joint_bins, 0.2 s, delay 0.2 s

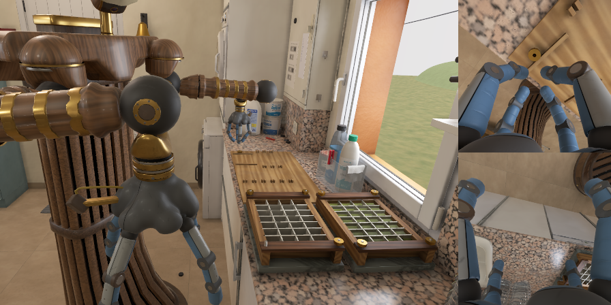R joints 74 95 -82 106 97 -96 -57, 615 -468 324, 0 0 -100, 0 100 0, 195, tips 0 -110 179, 109 0 179, 0 109 179, -109 0 179. L joints 36 87 102 99 -85 -79 75, 156 850 111, 0 0 -100, 85 52 0, 35, tips 0 27 179, 27 0 179, -1 -27 179, -28 0 179. Torso joints 431. Base. Camera 895 -788 697, -41 84 -35, 89 45 4

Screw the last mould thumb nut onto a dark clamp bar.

128 128 128 128 128 128 128 255 128 128 128 128 128 128 128 128 128 128 128 128 130 125 129 122 130 130 160 46 128 128 128 128 128 128 128 128 128 128 128 128 128 128 128 128
